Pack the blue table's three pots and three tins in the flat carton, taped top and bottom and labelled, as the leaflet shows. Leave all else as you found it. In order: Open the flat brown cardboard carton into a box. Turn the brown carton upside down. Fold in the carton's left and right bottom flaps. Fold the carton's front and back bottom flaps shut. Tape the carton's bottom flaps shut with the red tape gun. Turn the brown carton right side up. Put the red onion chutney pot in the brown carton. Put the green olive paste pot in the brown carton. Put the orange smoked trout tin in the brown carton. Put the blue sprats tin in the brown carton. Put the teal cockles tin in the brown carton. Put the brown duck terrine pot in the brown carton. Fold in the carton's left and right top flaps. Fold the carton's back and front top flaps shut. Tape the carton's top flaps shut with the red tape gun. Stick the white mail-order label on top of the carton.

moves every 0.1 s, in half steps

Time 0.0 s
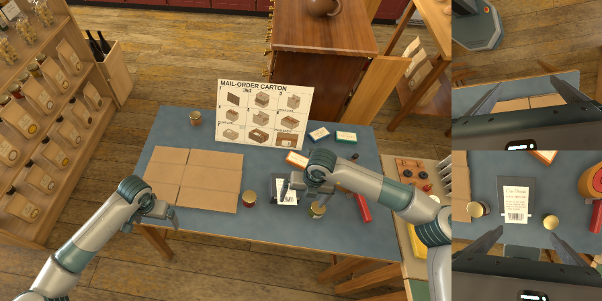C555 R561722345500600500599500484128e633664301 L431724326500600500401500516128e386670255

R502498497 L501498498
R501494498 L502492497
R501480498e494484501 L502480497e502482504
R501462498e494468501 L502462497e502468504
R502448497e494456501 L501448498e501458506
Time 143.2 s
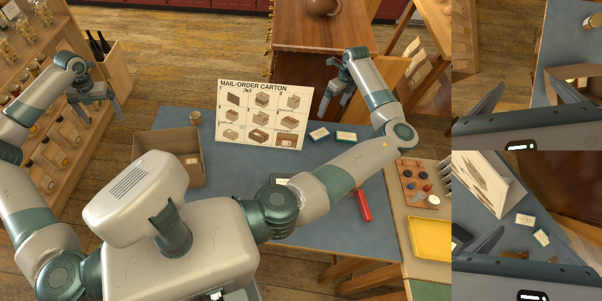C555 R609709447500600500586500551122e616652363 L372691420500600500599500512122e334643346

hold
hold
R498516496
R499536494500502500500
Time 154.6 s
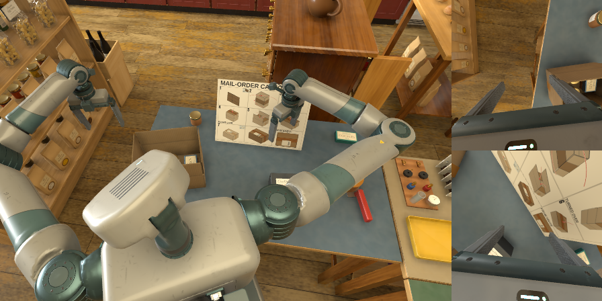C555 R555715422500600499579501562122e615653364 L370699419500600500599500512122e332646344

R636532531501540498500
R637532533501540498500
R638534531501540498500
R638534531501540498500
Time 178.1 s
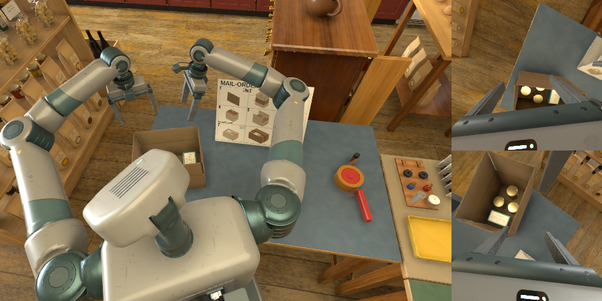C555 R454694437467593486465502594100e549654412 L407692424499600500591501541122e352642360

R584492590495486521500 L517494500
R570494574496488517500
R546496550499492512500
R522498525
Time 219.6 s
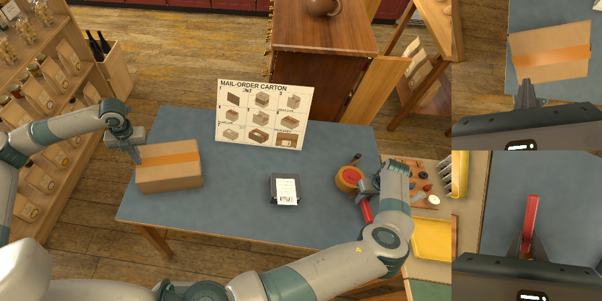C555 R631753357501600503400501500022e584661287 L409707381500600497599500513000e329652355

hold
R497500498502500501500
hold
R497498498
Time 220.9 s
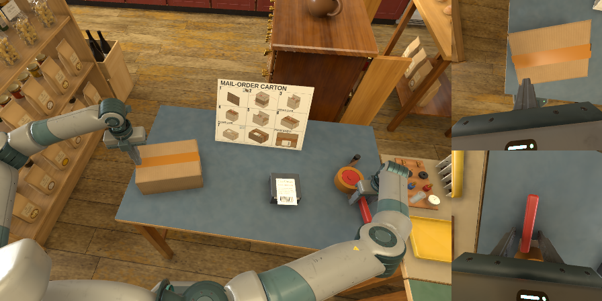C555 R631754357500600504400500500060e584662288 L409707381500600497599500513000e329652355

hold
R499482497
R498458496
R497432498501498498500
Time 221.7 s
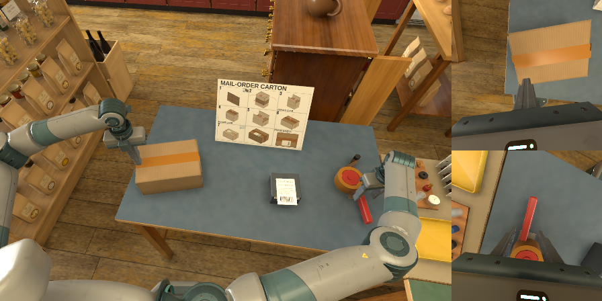C555 R630740357503600501401503485060e585656284 L409707381500600497599500513000e329652355

R462480503479422481500
R462484503476418482500
R462484503475416483500e497488512
R462484503474418485500
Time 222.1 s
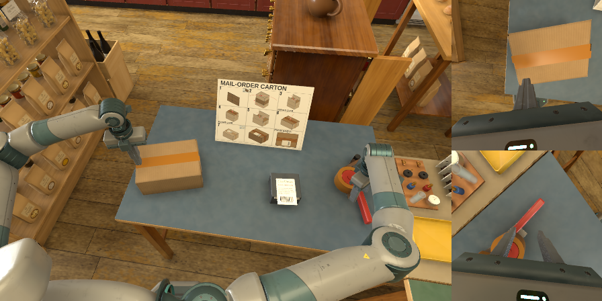C555 R623737359517598492422508438060e586655284 L409707381500600497599500513000e329652355

R461484505473418486500
R461486505470420487500
R461488507469420489500
R461488507467420488500
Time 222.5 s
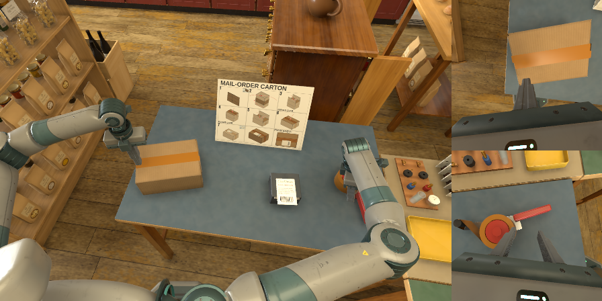C555 R617735360531594487463499407060e585654286 L409707381500600497599500513000e329652355

R462488506467420488500
R462486506465420488500
R461488507463422487500
R460488509462422489500e492494526
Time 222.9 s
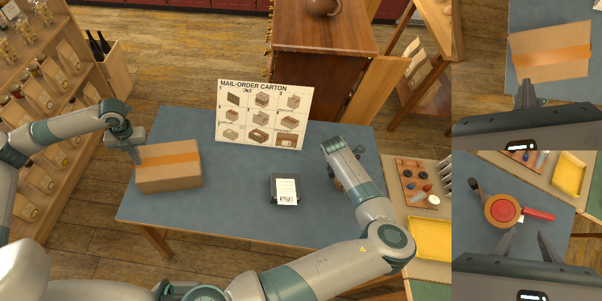C555 R611733361543589486506481402060e584654288 L409707381500600497599500513000e329652355

R460488509460422488500e492492523
R462486510460424488500
R460488509458424486500
R459488511457426485500
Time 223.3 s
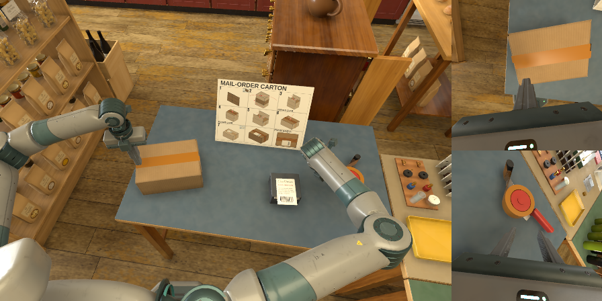C555 R603731364558581490552454428060e583653291 L409707381500600497599500513000e329652355

R459488511455426484500
R459488514455428484500
R461488512454428483500e492494523
R459488514454428483500e490490525
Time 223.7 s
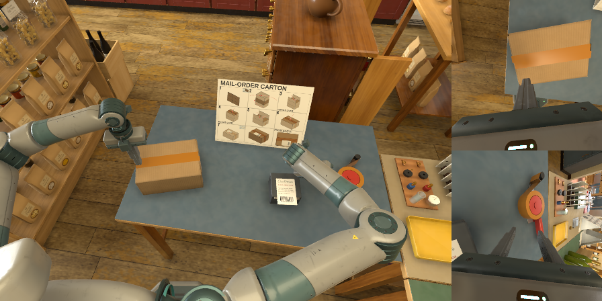C555 R596729367568573497570433474060e582653294 L409707381500600497599500513000e329652355

R458488512453428480500e490492525
R458488512451430479500e490494525
R456488511451432476500e489496527
R456488516451432476500e488492525 Le503498502
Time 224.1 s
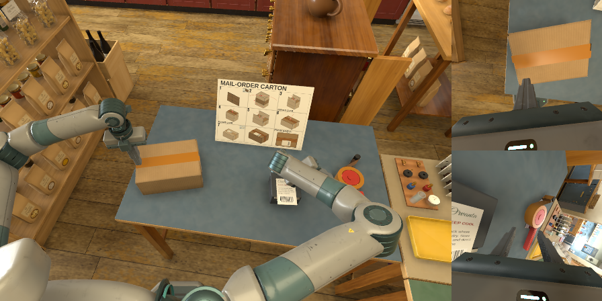C555 R589728369576565509561425527060e580651297 L409707381500600497599500513000e329652355

R456490516452432475500e489494524
R456490516451434472500e486490524
R454488515451434469500
R453488516452434467500
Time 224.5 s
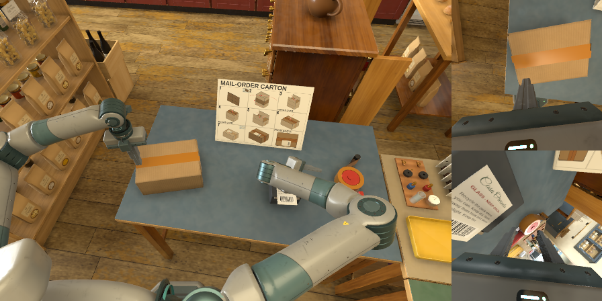C555 R581726373579556523527433569060e579649301 L409708381500600497599500513000e329652355

R453488516450436466500
R451490515451438465500e494512515
R451490515452438460500e496522509
R449492514453438459500e498528503 Le501502503
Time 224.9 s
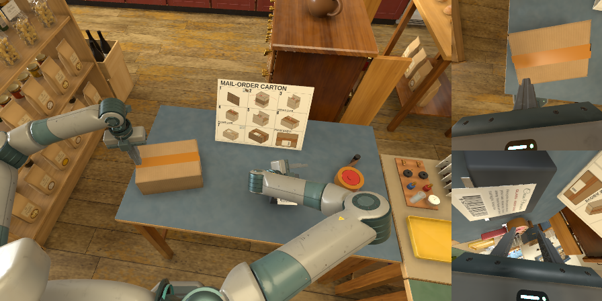C555 R572725376578549539483457589060e577650303 L409707381500600497599500513000e329651355

R448492516455438455500e497524505
R447490517457440454500e498524503
R447490517458440452500e501522498
R446492516459440450500e499524497
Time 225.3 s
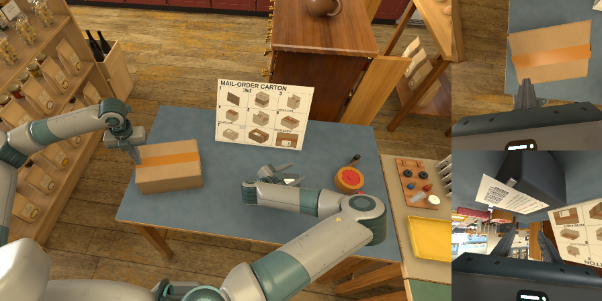C555 R564724379574542553446489583060e577654304 L409707381500600497599500513000e329651355

R446492516461440447500e504526491
R444492515465442445500e504526491
R444492515467444442500e505528489
R441492516469444438500e504524491
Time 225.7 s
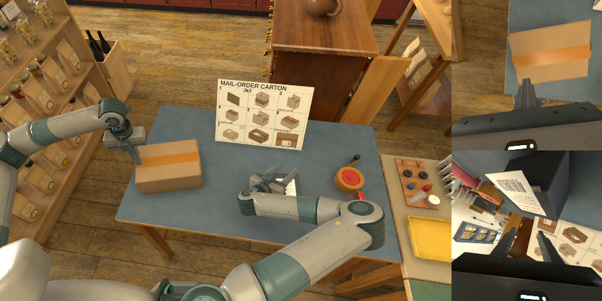C555 R553723383562533571422534552060e578659302 L409707381500600497599500513000e329651355

R440492517471444437500e502524489
R438492516474446434500e503524488
R438492516478448432500e503518492
R437492515481448432500e502518489
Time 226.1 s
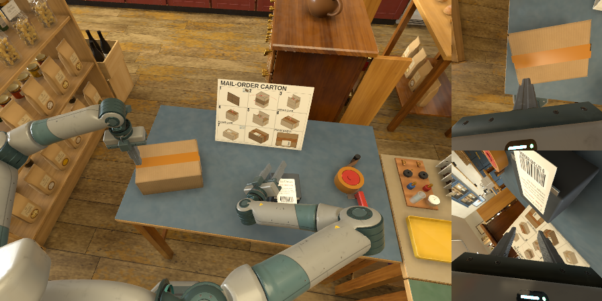C555 R543722386547525585432571517060e579663300 L409707381500600497599500513000e329651355

R434492516485450429500e502514494
R435490514489452427500e501518491
R433492513493452425500e501512496
R439492512497458430500
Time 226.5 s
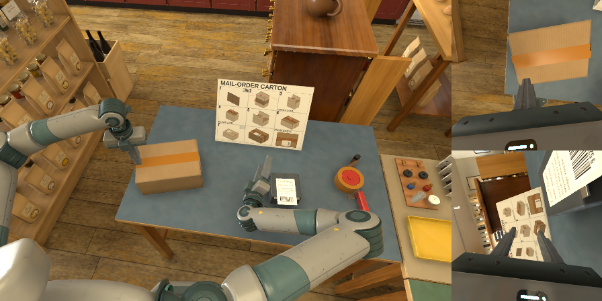C555 R531721390529515595469595494060e579666299 L409707381500600497599500513000e329652355

R447494510500464440500
R462494506503476461500
R480496501501488481500
hold
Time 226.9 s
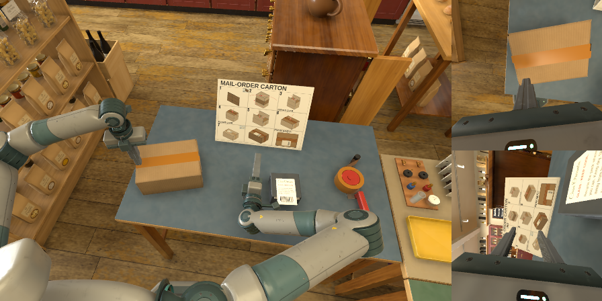C555 R524720391516509598498600491060e578666299 L409707381500600497599500513000e329652355

hold
hold
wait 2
R496496499
hold
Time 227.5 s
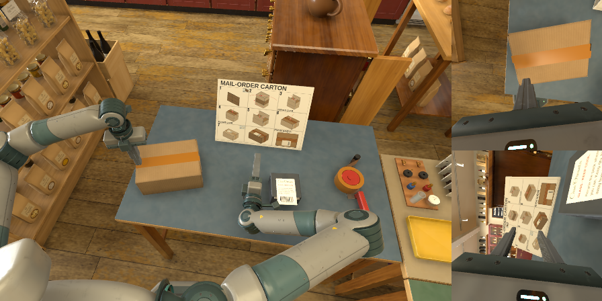C555 R524720391516509598498600491060e579666299 L409707381500600497599500513000e329652355

hold
hold
R498498496 B498499497
B488496486
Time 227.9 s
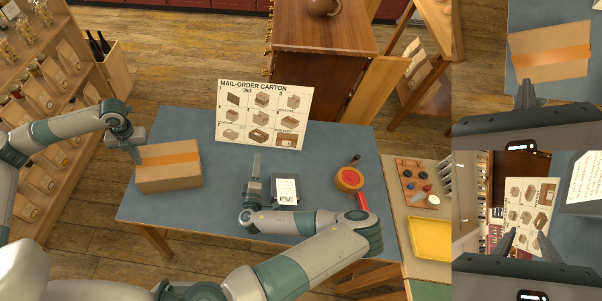C555 R525720390516509598498600491060e579666299 L410708381501600497599500512000e329652355

B473493470
B462490457
B459489453
B465490461
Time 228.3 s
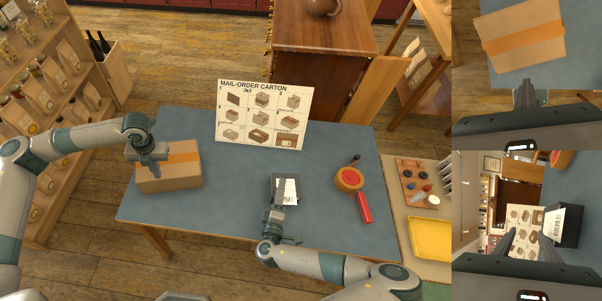C555 R548720358529509595497600492060e589666266 L433706363500600497600500500000e347651351

B480494477
hold
hold
hold
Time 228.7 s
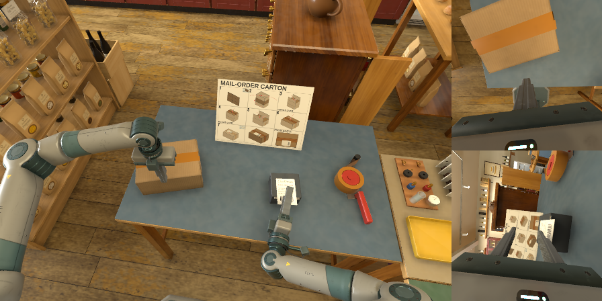C555 R550721355530510595497600491060e591666255 L435708363500600496600500498000e353652348

hold
hold
hold
hold
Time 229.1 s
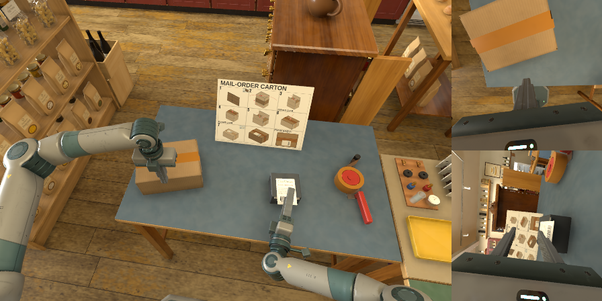C555 R552720353531509595497600491060e591666254 L436707361500600497600500497000e353651349

hold
hold
hold
hold
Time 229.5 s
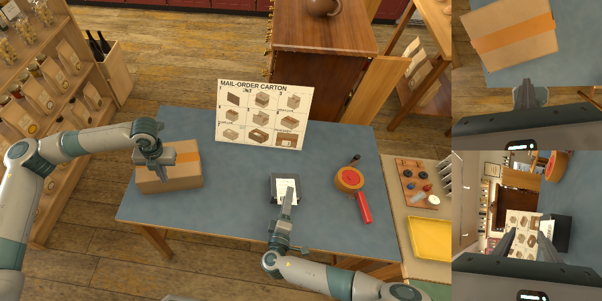C555 R551720354531509595497600491060e591666255 L436708362500600497600500498000e353652349

R503496495 L499498502500500500540
R527496485 L500500532500500500540
R560494473 L501500566497502501540
R592492456e528482384 L505500600496502499520
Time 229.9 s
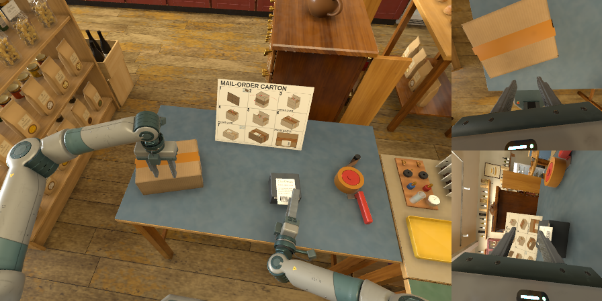C555 R558720351531509595497600491060e593665249 L436708369500600495600500497060e355652349

R611492447 L508500617
R621492442 L509500629498502499500
R624492442 L508500634498502499500
R620492444 L507502625498502499500
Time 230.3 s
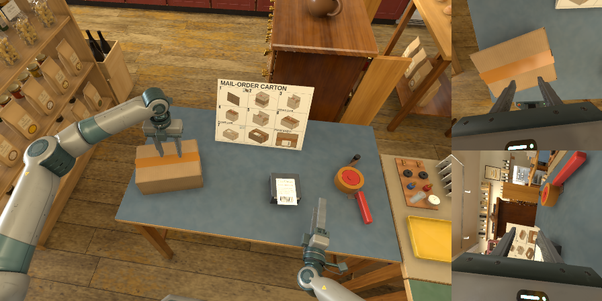C555 R580719341531509595497600491060e596660225 L439708392500600492600500496060e367651350

R616496446 L504502612500502500500
R603498451502506511500 L503500582502502501500
R587498457505518528500 L500498546
R566500467507530546500 L498498518
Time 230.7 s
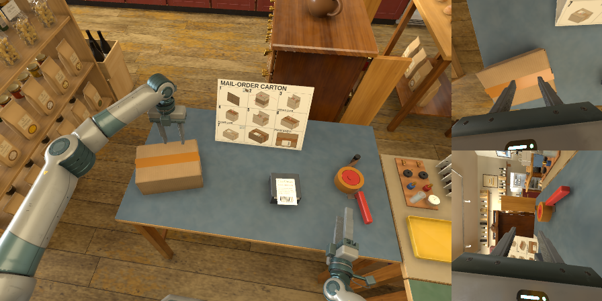C555 R599719333535511593486599494060e595656209 L440708406499600490600500495060e382649349

R548500475512538557500 L497498505503500499500
R538500480516544562500
R535502480520548564500
R536504479523550566500
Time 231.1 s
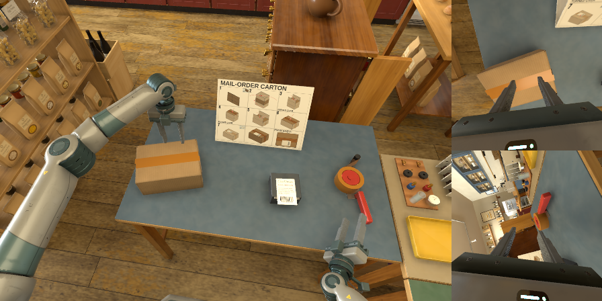C555 R606720329554519582450585513060e595656209 L440708407500600491600500495060e382649349

R536504479528552565500 L498498496
R533502479532554560500
R531500480535554555500
R529502479537554552500
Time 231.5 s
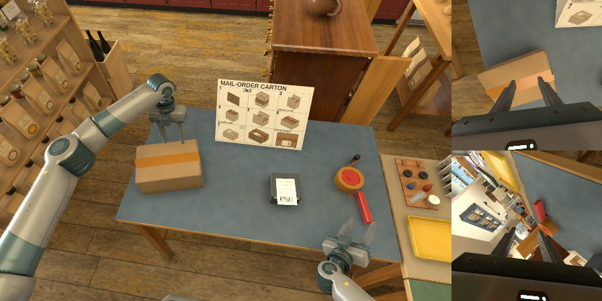C555 R613720325569527566432556548060e596656214 L440708406500600491600500495060e382649349

R529502479540554549500
R530502477542556548500
R530502477546558546500e503502546
R527502477549558543500e501500549
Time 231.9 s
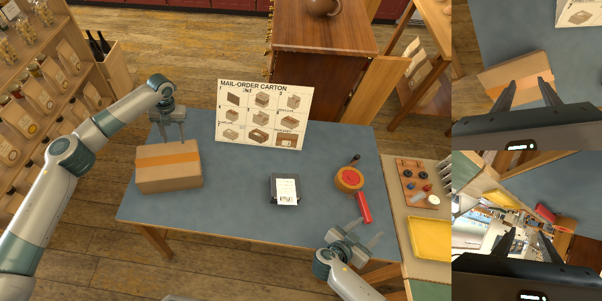C555 R619722321580534549444518581060e596657220 L440708406500600491600500495060e382649349

R526500479551560539500e501498549
R526500479552560538500e500498543
R523502480551558535500
R522502479551558532500
